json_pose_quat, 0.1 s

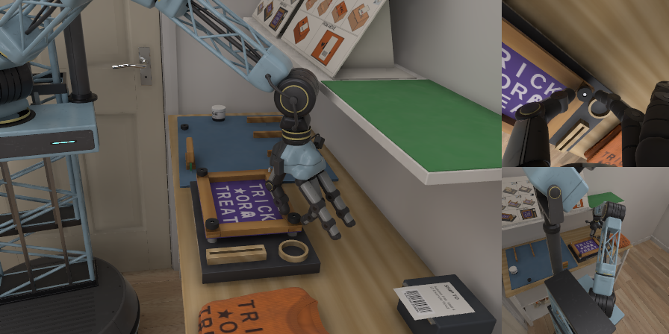R 579 628 92, 1 7 -100, 89 46 4, 35, tips 0 -31 176, 30 121 160, 0 28 178, -30 124 158. Base. Camera 1329 225 621, -83 32 -45, 34 94 4
{"arm": {"position": [0.579, 0.628, 0.092], "rotation": [0.014, -0.519, -0.854, -0.035], "gripper": 0.035, "thumb": [0.000, -0.031, 0.176], "index": [0.030, 0.121, 0.160], "middle": [0.000, 0.028, 0.178], "ring": [-0.030, 0.124, 0.158]}, "base": [0.000, 0.000, 0.000]}

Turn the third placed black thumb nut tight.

{"arm": {"position": [0.579, 0.628, 0.090], "rotation": [0.009, -0.415, -0.909, -0.034], "thumb": [0.000, -0.030, 0.176], "index": [0.030, 0.126, 0.156], "middle": [0.000, 0.027, 0.178], "ring": [-0.030, 0.124, 0.157]}}
